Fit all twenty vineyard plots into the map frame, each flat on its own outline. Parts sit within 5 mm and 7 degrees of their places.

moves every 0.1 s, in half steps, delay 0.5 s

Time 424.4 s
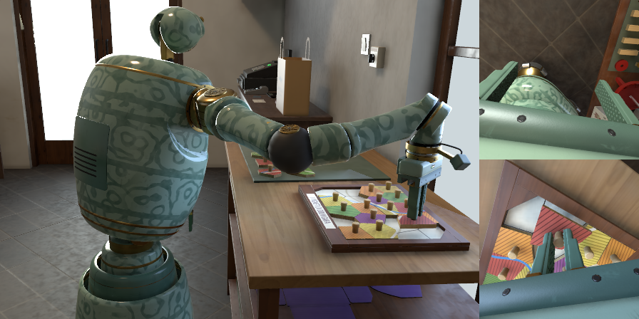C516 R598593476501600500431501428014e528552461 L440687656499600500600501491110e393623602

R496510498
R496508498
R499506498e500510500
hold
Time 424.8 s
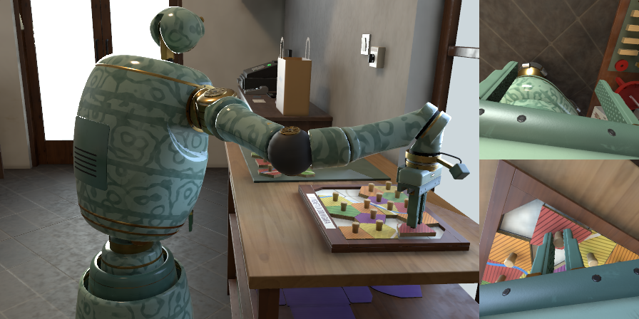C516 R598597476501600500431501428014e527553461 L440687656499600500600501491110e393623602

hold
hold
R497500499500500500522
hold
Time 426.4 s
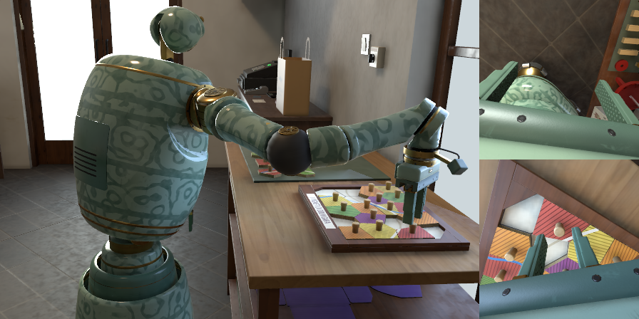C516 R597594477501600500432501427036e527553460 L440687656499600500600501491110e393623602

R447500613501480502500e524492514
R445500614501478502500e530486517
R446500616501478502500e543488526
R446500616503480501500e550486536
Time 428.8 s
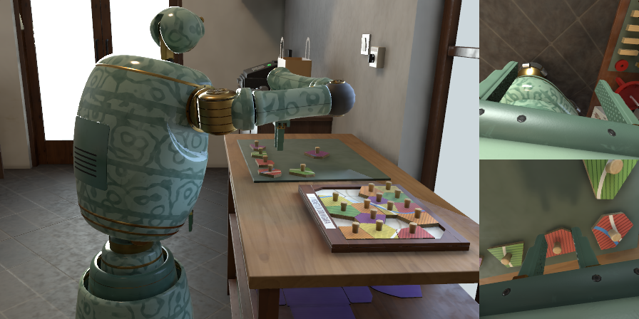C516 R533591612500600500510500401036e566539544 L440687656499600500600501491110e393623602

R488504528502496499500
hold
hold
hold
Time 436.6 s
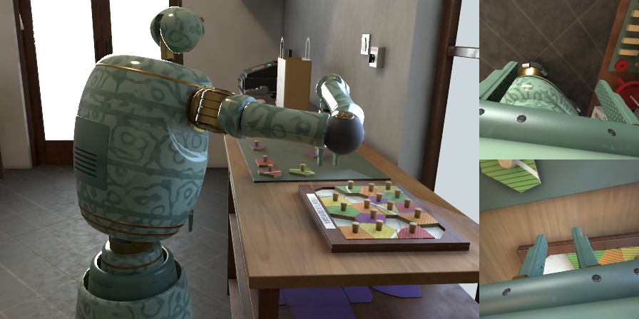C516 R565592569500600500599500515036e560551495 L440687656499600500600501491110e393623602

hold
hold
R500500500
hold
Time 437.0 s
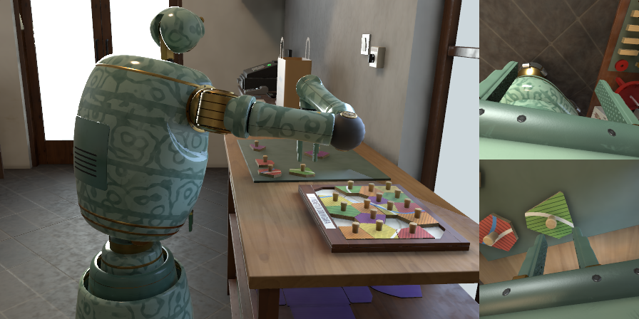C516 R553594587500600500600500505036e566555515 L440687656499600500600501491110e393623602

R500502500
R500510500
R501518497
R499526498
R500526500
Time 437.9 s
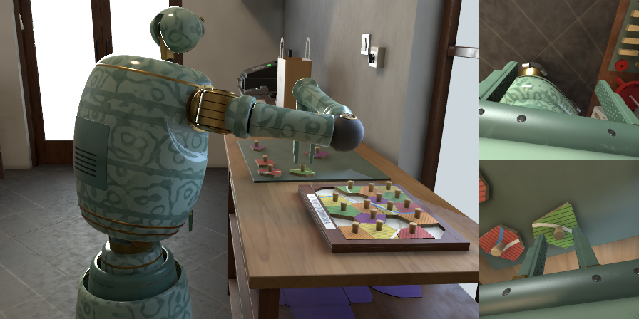C516 R552597589500600501600500504036e566557519 L440687656499600500600501491110e393623602

hold
R499494498
R499482498
R500466496500502500500
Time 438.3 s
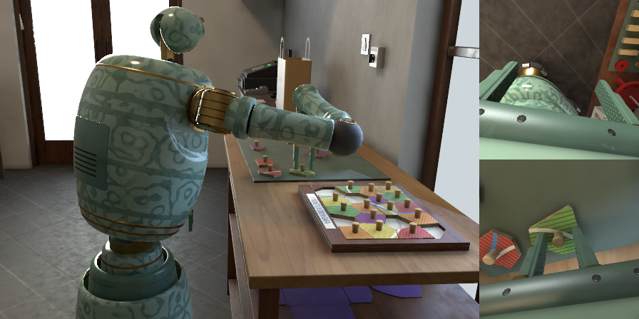C516 R552602589500600501600500504028e566559518 L440687656499600500600501491110e393623602

R503450489500506500500
R510444473500510500500
R521452449500520500500
R532466422500530500500
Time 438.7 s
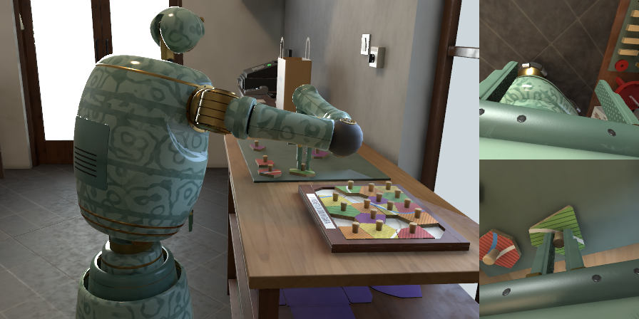C516 R552601589500600501600500504014e566559518 L440687656499600500600501491110e393623602

R543482397500540500500
R548494383498546501500
R551500379498548501500
R551500376497550499500
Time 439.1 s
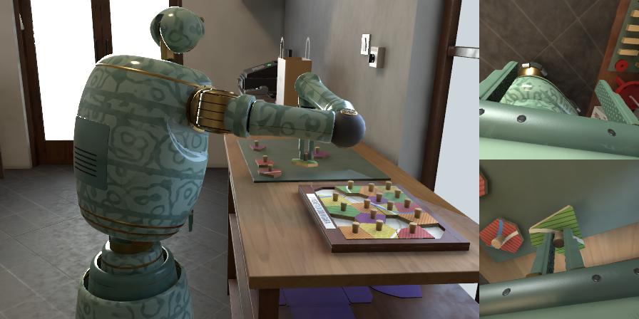C516 R554591585500600501600500499014e566553516 L440687656499600500600501491110e393623602

R552498374497550499500
R551498375499550498500
R551498376500550500500
R553500375500550500500
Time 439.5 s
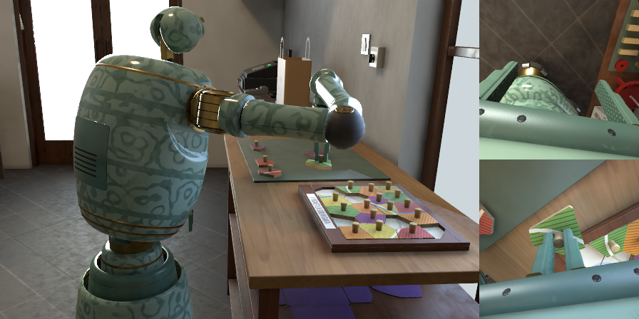C516 R563588564499600501595501469014e560548495 L440687656499600500600501491110e393623602

R551500376498548501500
R551500376497548499500e450492464
R551500379499548498500
R549502384499546498500
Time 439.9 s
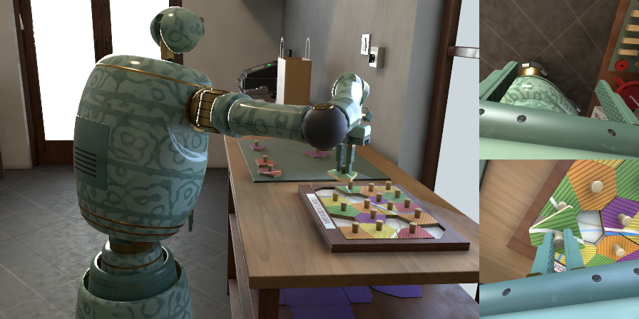C516 R574588538500600501578501437014e545543474 L440687656499600500600501491110e393623602

R543506397499540498500
R535508420497532499500e490502494
R523510448497522499500e496506498
R514510471500512500500
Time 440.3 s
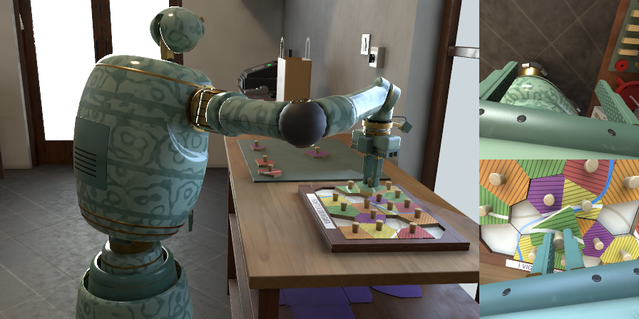C516 R585588512500600501551501414014e532539464 L440687656499600500600501491110e393623602

R506508490
R502508499
R501506502
hold
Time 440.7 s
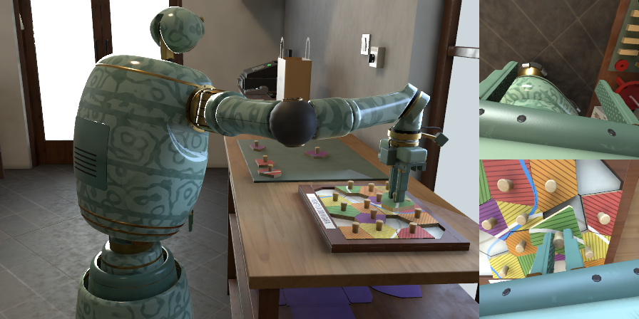C516 R594590492500600501526501403014e528539461 L440687656499600500600501491110e393623602

R498500501
hold
hold
R500510500
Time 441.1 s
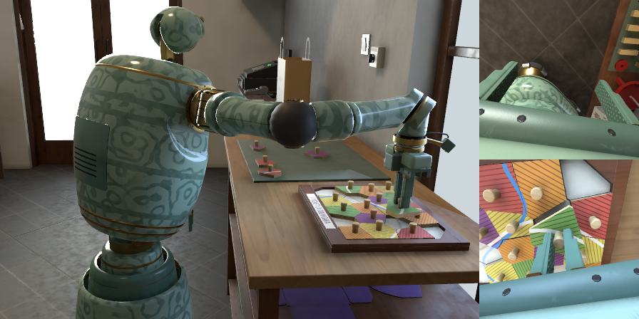C516 R595592489500600501523501403014e528539461 L440687656499600500600501491110e393623602

R502518499500502500500
R502524499
R500522500
R498518501
R497514499
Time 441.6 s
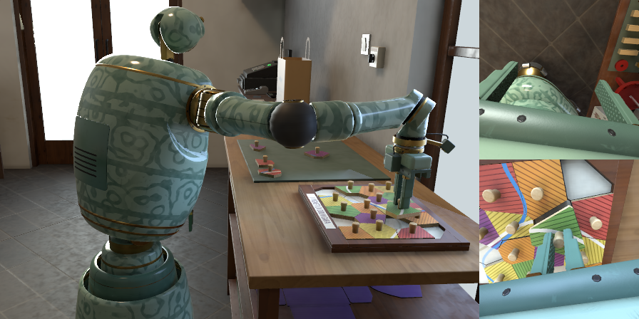C516 R595592490500600501523501403014e528539461 L440687656499600500600501491110e393623602

R499512498
R500510500
R498508501
hold
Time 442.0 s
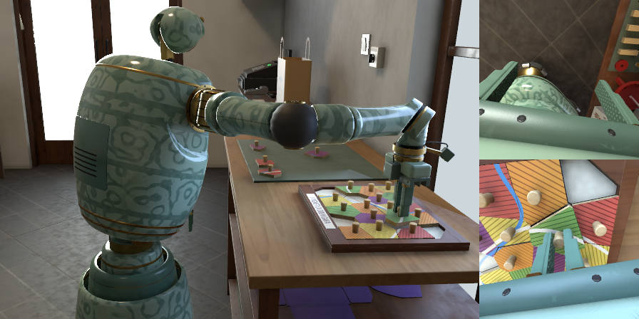C516 R595597490500600501522501402014e528540461 L440687656499600500600501491110e393623602

R497502499
R500500500
hold
hold
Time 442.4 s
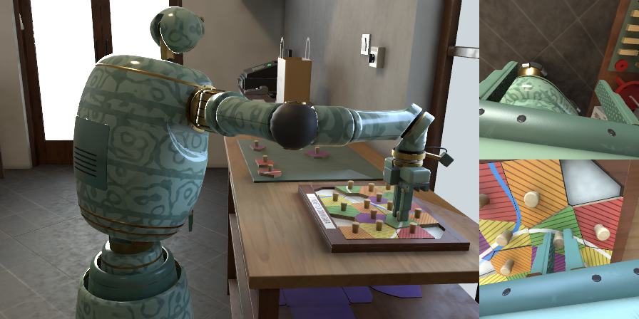C516 R595600490500600501522501402014e528540461 L440687656499600500600501491110e393623602

R500498500500500500522
hold
hold
R497500499
R497498499
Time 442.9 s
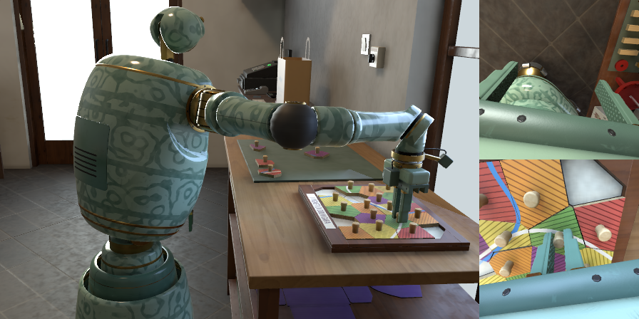C516 R595601490500600501522501402014e528540461 L440687656499600500600501491110e393623602

R499488498
R500476500
R499464510e500502500
R497456523
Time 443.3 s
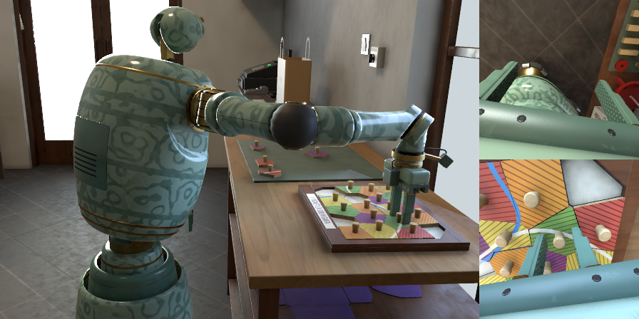C516 R595600490500600501522501402036e528540461 L440687656499600500600501491110e393623602

R493460545499502498500
R490470568
R487484595500504500500
R484494613501506502500
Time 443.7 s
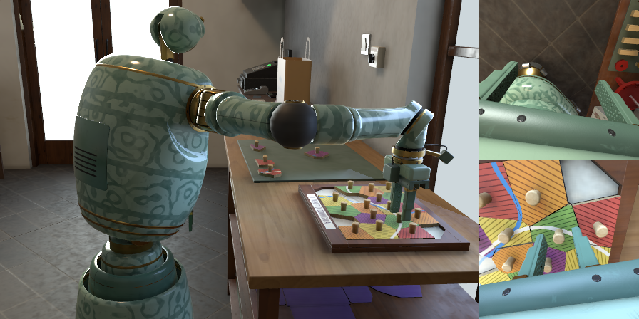C516 R595597490500600501522501402036e528540461 L440687656499600500600501491110e393623602

R482500623500506500500
R482500626500506500500
R482500626500506500500
R481500628503506501500
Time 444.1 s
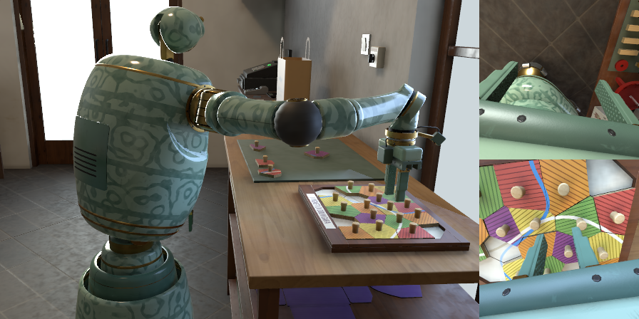C516 R594590501501600500521500402036e530539462 L440687656499600500600501491110e393623602

R482500626503508501500
R482498626500508500500e564532583
R482498626500506500500
R482498626502506499500
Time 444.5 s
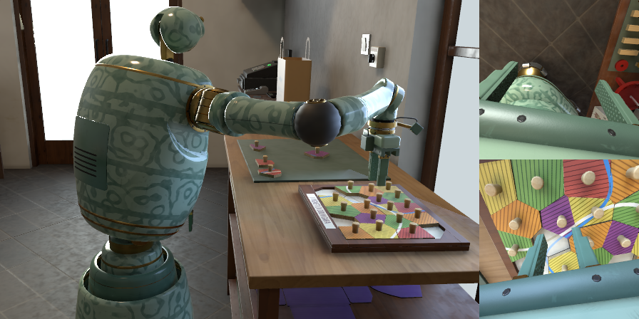C516 R590590527501600500516500401036e541540470 L440687656499600500600501491110e393623602

R481502624502506499500
R482500626502506499500
R482498626500506500500
R482498626502508499500
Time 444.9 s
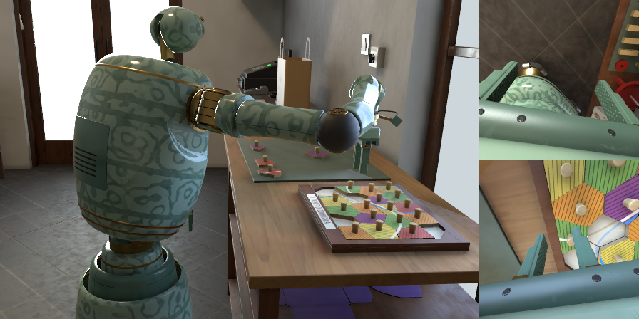C516 R586590553500600500511500401036e555548485 L440687656499600500600501491110e393623602

R481500624502508499500
R482502626502506499500
R482506626502506499500
R482508626502506499500
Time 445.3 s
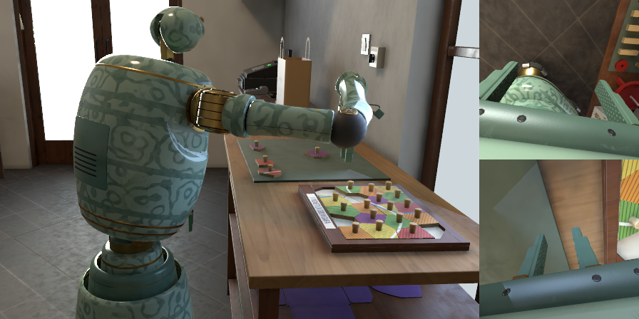C516 R582590580500600500507500400036e565551508 L440687656499600500600501491110e393623602

R482512623503506501500e471510623
R483514620503506501500
R484518606502506499500
R488514588
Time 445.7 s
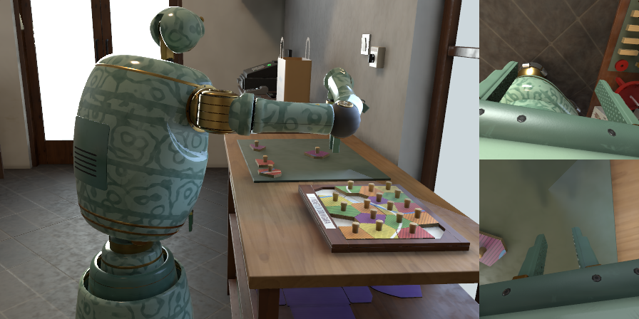C516 R578590606501600500502500400036e567551533 L440687656499600500600501491110e393623602

R492510560502502499500
R497508536502502499500
R500504516
hold
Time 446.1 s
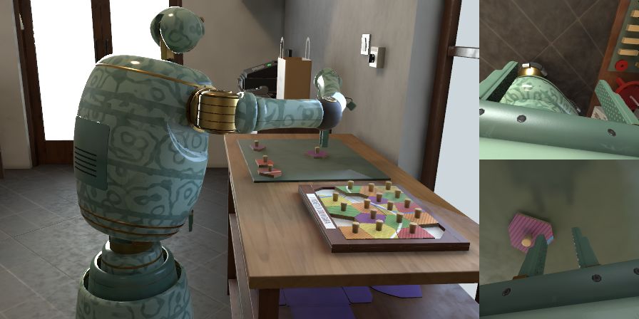C516 R574593632500600500497500400036e561551559 L440687656499600500600501491110e393623602

hold
hold
R502508499
R501518497
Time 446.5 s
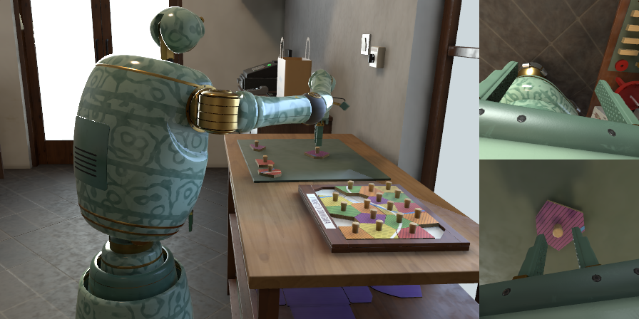C516 R572595644500600500495500400036e553551574 L440687656499600500600501491110e393623602

R499526498
R499528498
R500522500
R500514500500500500464
